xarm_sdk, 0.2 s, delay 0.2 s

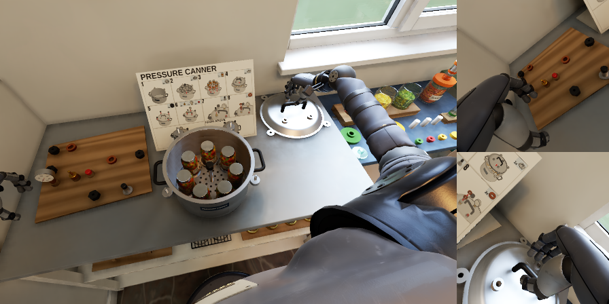R 558 -578 154, 18 2 -98, 98 0 18, 32, tips 15 23 124, 21 70 125, 4 71 125, -13 72 122, -28 74 109. L 545 303 222, 0 0 -100, -96 28 0, 58, tips 15 -10 125, 24 -83 125, 6 -83 126, -10 -40 66, -21 -39 59. Base. Head -30 55. Camera 113 -36 726, 50 -29 -82, -50 -87 0
right.set_servo_cartesian([557.8, -577.8, 153.5, 169.5, -0.9, 90.3])
right.set_gripper_position(285)
right.move_thumb(14.9, 23.4, 124.0)
right.move_index(20.9, 70.2, 125.1)
right.move_middle(3.8, 71.1, 125.2)
right.move_ring(-12.6, 71.8, 121.5)
right.move_little(-27.9, 74.4, 109.1)
left.set_servo_cartesian([545.5, 302.9, 221.8, -179.9, 0.1, -106.0])
left.set_gripper_position(517)
left.move_thumb(15.0, -9.8, 124.6)
left.move_index(23.9, -83.3, 125.3)
left.move_middle(6.0, -83.1, 125.6)
left.move_ring(-10.2, -39.9, 66.2)
left.move_little(-21.5, -38.9, 59.3)
base.move(0.0, 0.0, 0.0)
head.move(-29.9, 55.0)

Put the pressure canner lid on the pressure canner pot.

right.set_servo_cartesian([587.9, -638.6, 118.8, 166.3, -0.2, 76.7])
right.set_gripper_position(297)
right.move_thumb(14.9, 22.4, 124.0)
right.move_index(20.9, 71.2, 125.1)
right.move_middle(3.7, 70.9, 125.3)
right.move_ring(-12.6, 71.6, 121.5)
right.move_little(-27.9, 74.3, 109.1)
left.set_servo_cartesian([545.6, 303.1, 221.7, -179.9, 0.1, -105.9])
left.set_gripper_position(519)
left.move_thumb(15.2, -9.4, 124.5)
left.move_index(23.9, -83.5, 125.3)
left.move_middle(6.0, -82.8, 125.6)
left.move_ring(-10.3, -40.1, 65.8)
left.move_little(-20.6, -39.0, 59.4)
head.move(-29.7, 55.0)
